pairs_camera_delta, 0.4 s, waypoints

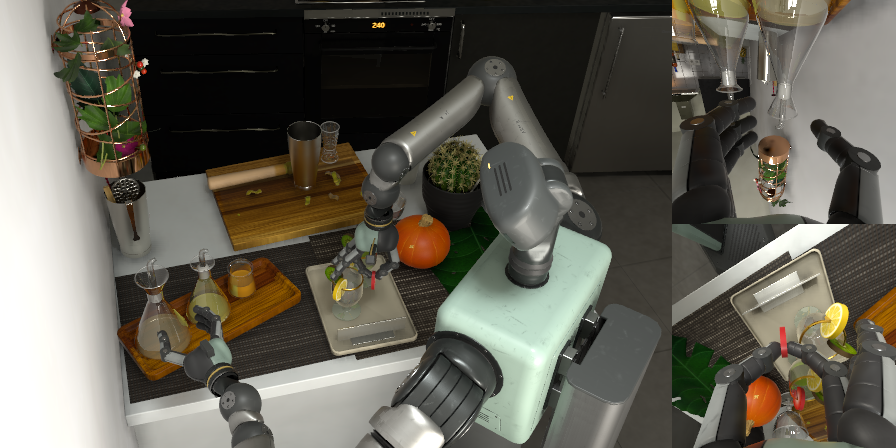R 83 106 1765, -3 75 66, -99 -10 8, 2, tips 0 -11 145, 23 85 142, 0 9 146, -23 87 141. L -307 209 1619, -57 -51 64, -82 37 -44, 63, tips 0 41 145, 23 -40 146, 0 -39 146, -23 -39 146. Base. Camera 1403, 2 -75 -66

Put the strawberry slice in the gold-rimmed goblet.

R: position x=-26 y=-45 z=+15 rotation rx=-0.1 ry=+13.5 rz=+11.0 grip=-2 thumb thumb_x=+0 thumb_y=+5 thumb_z=-2 index index_x=+0 index_y=-4 index_z=+2 middle middle_x=+0 middle_y=-9 middle_z=-4 ring ring_x=+0 ring_y=+1 ring_z=+0 | L: position x=-1 y=+0 z=+0 grip=+1 thumb thumb_x=+0 thumb_y=+0 thumb_z=+0 index index_x=+0 index_y=+0 index_z=+0 middle middle_x=+0 middle_y=+0 middle_z=+0 ring ring_x=+0 ring_y=+0 ring_z=+0 | base forward=+0 left=+0 turn_left=+0.0
